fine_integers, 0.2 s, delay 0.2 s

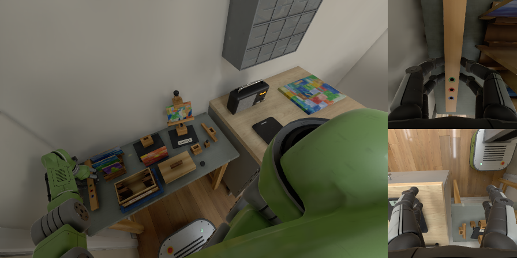R 173 -473 212, 0 0 -100, 0 100 0, 126, tips 18 -74 147, 18 74 147, -18 74 147, -18 -74 147. L 584 318 37, 0 1 -100, 1 -100 -1, 24, tips 18 20 146, 18 -20 146, -18 -20 146, -18 20 146. Base. Camera 99 -34 863, 52 -28 -81, -47 -88 0
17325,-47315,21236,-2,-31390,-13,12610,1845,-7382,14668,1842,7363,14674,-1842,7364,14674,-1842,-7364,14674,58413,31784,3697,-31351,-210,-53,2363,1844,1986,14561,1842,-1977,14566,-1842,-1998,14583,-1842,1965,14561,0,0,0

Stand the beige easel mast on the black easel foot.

17288,-47332,21233,-2,-31391,-32,12610,1845,-7381,14669,1842,7362,14675,-1842,7362,14675,-1842,-7362,14675,55729,29355,13995,-29110,-2045,-2283,878,1844,-120,13658,1842,1125,13066,-1842,1204,13081,-1842,-1190,13060,12,-9,0
